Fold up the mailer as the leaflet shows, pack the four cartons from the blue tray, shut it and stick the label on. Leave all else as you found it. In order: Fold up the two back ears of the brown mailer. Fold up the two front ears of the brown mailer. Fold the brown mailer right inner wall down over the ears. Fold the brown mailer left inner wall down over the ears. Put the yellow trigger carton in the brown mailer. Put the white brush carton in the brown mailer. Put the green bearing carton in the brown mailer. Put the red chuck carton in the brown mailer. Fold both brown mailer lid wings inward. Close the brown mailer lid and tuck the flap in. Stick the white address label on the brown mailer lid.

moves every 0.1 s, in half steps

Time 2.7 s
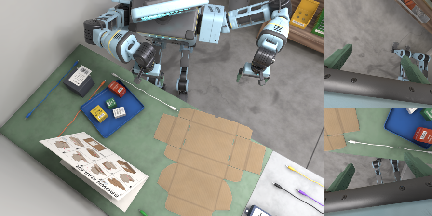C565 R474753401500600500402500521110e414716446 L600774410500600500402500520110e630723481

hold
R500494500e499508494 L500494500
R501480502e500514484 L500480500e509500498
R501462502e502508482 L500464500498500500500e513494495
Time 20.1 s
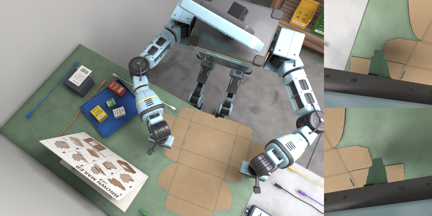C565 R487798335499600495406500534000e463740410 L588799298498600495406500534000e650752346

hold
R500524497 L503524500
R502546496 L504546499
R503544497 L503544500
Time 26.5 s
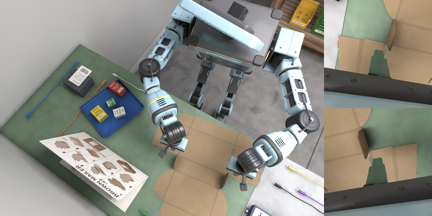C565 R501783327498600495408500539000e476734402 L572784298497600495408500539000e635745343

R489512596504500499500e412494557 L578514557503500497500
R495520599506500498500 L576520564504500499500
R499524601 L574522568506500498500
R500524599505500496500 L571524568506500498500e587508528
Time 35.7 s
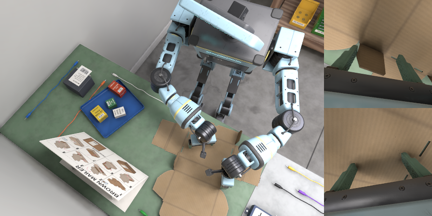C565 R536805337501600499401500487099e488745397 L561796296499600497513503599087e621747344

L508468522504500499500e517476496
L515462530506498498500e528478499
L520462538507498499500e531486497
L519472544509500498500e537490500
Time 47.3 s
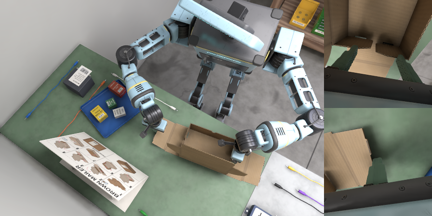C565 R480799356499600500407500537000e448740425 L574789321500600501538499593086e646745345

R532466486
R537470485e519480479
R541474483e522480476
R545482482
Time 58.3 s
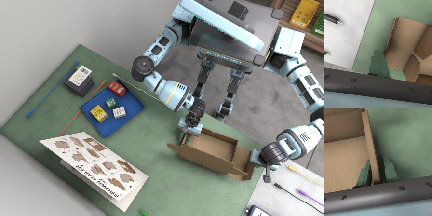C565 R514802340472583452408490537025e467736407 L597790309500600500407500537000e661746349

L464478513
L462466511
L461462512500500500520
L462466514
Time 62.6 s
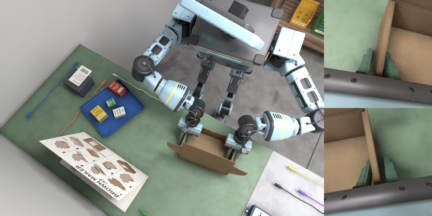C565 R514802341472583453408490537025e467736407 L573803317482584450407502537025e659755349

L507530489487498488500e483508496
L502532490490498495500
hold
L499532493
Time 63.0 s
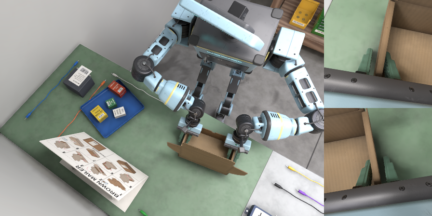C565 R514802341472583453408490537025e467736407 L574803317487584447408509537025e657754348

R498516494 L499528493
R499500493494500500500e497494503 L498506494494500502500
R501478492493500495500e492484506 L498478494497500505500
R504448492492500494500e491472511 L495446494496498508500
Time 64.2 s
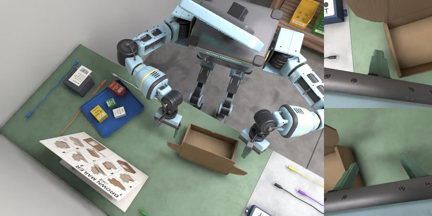C565 R492782348485593467410501544092e451727424 L582776315480588457436522574000e667741351

R386506539507512496500 L537470482481572474520e545482525
R385508540507512496500 L517464467499570483500
R388506538505512496500 L495456454518566493500
R399508533505510496500e470508557 L483456452527556498500e481494490
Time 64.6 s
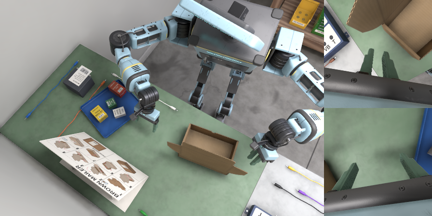C565 R465783357485595473415502553093e440731440 L585767307468591473489525596020e671738354

R415504527506508498500 L477458454528548499500e440480472
R427502525504508499500 L477460457528542499500e423480468
R439504521504506499500 L480466464524536501500
R450504519503504497500 L485472470518528500500
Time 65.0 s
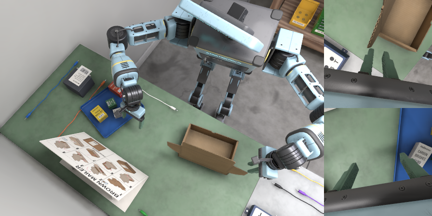C565 R450784362486596477418501557093e437732448 L581758299463593501518506598020e656734348

R458500515502504499500 L489474472514524501500
R459502514503504500500 L491478474514524501500
R458502512503504500500e493500514 L489478472514524498500
R440504519503506497500e491500521 L490482479512518498500
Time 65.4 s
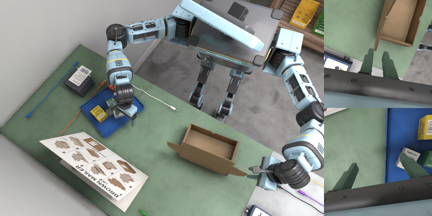C565 R440784365486597479419501559093e435733452 L578753293464591518535496593020e639729345

R411504531505510496500e491504529
R392506539505512496500e491508529
R387504541506512498500e493506522
R385504540506512498500e496504514 L502500499
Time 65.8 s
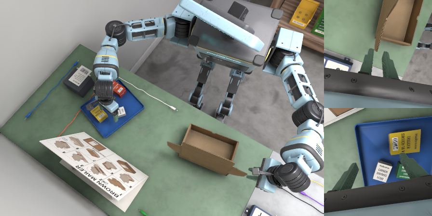C565 R417785374487598484425500566093e434734458 L578753293464591520537494593020e635728345

R383504539507512496500e500504506 L500500497500500500500
R410502530505508496500e500502497
R459502514 L500502500
hold
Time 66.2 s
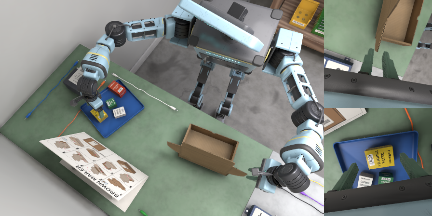C565 R402785379489599487428501569093e433734458 L578753293464591520537494593020e634728345

hold
hold
hold
R498524504501504502500
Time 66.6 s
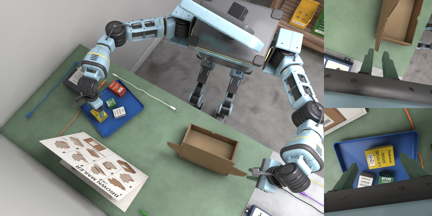C565 R402785379488599487428500569093e433734458 L578753293464591520537494593020e635728345

R498548507501508502500
R498566507500506500500
R500566503499502498497
R500550500
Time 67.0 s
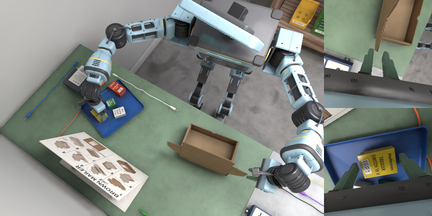C565 R402799380488599488431500572090e433739459 L578753293464591520537494593020e635728345

R500528500500500500497
R500512500
R500506500500500500497
R500502500
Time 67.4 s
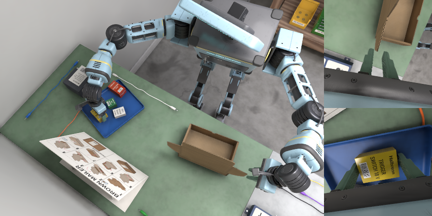C565 R402802380488599488431500572084e433741459 L578753293464591520537494593020e635728345

R500500500500500500497
hold
R500500500500500500497
hold
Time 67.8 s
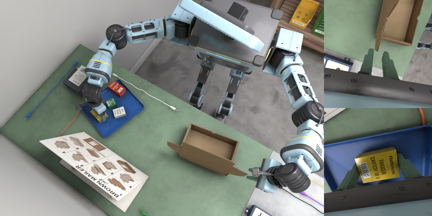C565 R402802380488599488431500572078e433741459 L578753293464591520537494593020e635728345

R500500500500500500497
hold
R500500500500500500497
R500496500
R500476500
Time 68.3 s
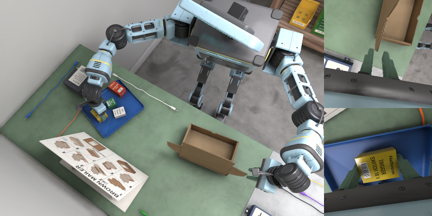C565 R402801380488599488431500572074e433741459 L578753293464591520537494593020e635728345

R500450500
R500422500e501468502
R509410498e503462500
R554436486500494500500e501474502
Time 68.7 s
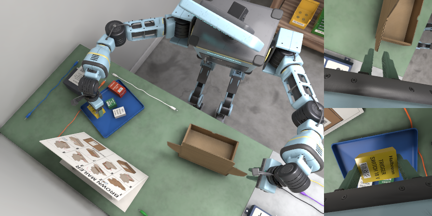C565 R403785379488598487430501572074e433735459 L578752293464591520537494593020e635728345

R601472477501488502500e503486500
R624490473501484502500e502492496
R626492472500484500500e504494486
R627492471499484498500e506492476
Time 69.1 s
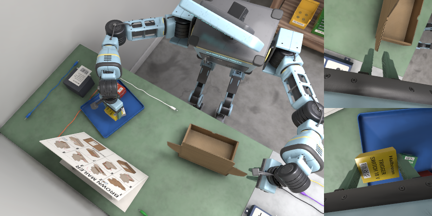C565 R426782374488598487423499564074e434733458 L578753293464591520537494593020e635728345

R627492471500484497500e511486464
R626492472502484499500
R626494472500484500500
R624490470500484500500
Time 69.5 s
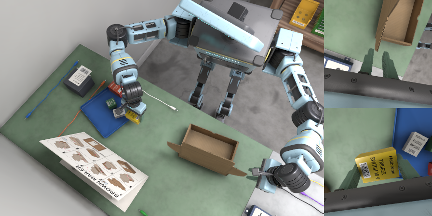C565 R454781368490598485416500555074e437730449 L578753293464591520537494593020e635728345

R626492472502484499500e529482436
R627492471499484498500e534480435
R626492472499484498500e540482432 L500500500
R624492473500486500500e549488424
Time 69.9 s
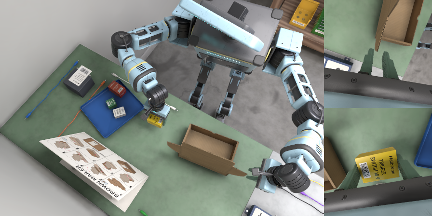C565 R484779361492598484410500543074e444726435 L578753293464591520537494593020e635728345

R623490469500486500500e556486424
R622496462500488500500e563490423
R620500453e576490420
R616508448e584494423
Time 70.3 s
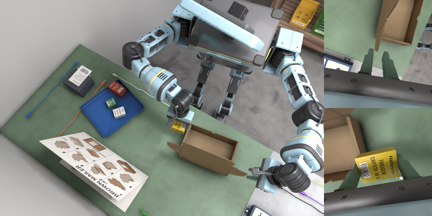C565 R511778352493598484407499537074e458724417 L578752293464591520537494593020e635728345

R614508445e593498427
R615506444499498498500e599504431
R608504448e597504444
R568508469e561510467
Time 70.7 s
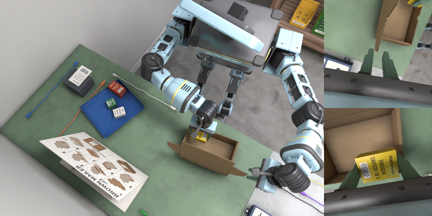C565 R534780341494599484407500536074e479724403 L578753293464591520537494593020e635728345

R521500488
hold
R496502501
R500502500
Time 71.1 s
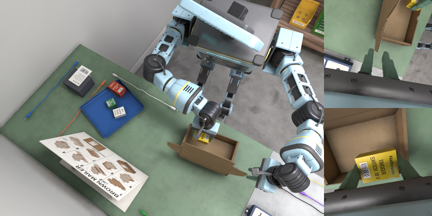C565 R535780340494598484407500537074e482725401 L578753293464591520537494593020e635728345

R502518499500502500500
R500538497500504500500
R500566497500504500500
R499586498e499542493
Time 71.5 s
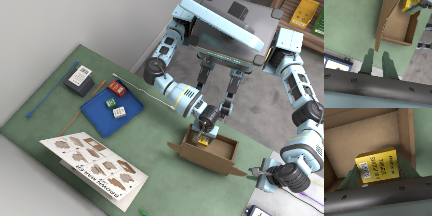C565 R535791340493599484408500539074e482730400 L578753293464591520537494593020e635728345

R500580500e499536496
R501560502500500500513
R501534502
R500520500
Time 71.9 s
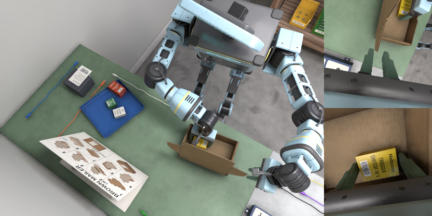C565 R535802340493599484408500539087e482736399 L578753293464591520537494593020e635728345

hold
R500500500
hold
hold
hold
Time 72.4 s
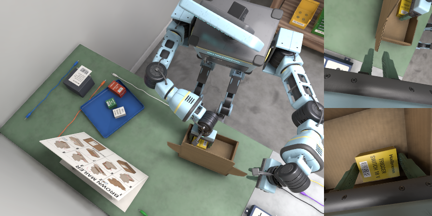C565 R535802340493599484408500539087e482737399 L578753293464591520537494593020e635728345

R500462500
R500426500
R500404500e499444508
R491410505500498500497
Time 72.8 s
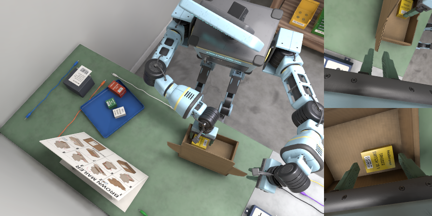C565 R535790340493598484408500539087e482730400 L578753293464591520537494593020e635728345

R447442518500490500500
R402484536500480500497
R377504547502476499500e391502569
R377506550502476499497
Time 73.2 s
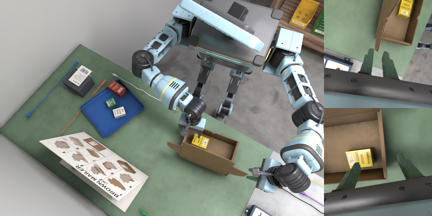C565 R518782347496598483404500527081e466726410 L578753293464591520537494593020e635728345

R380504547500476500500
R380506547501474502500
R378506548501474502500e428512588
R378506548502476499500e436510591
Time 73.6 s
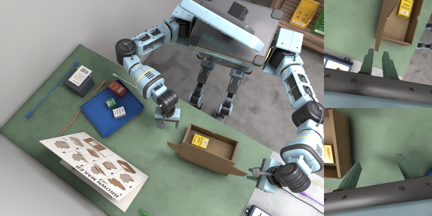C565 R495783356498598482401500511078e447729429 L578753293464591520537494593020e635728345

R380504547502476499500e443514593
R380504547500476500500e453518590
R380504547501476502500e462516585
R380504547501476502500e471516580
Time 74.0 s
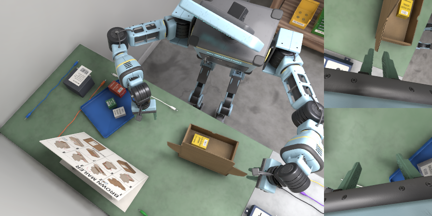C565 R465784367502598482400500491078e436733449 L578753293464591520537494593020e635728345

R380504547500476500500e477514575
R378504548500474500500e483514567
R378506548500474500500e487510556
R389504545500478500500
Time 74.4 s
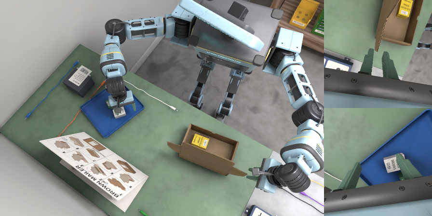C565 R442785376505598483403500474078e432736464 L578752293464591520537495593020e635728345

R431502527501486502500
hold
R500500500
hold
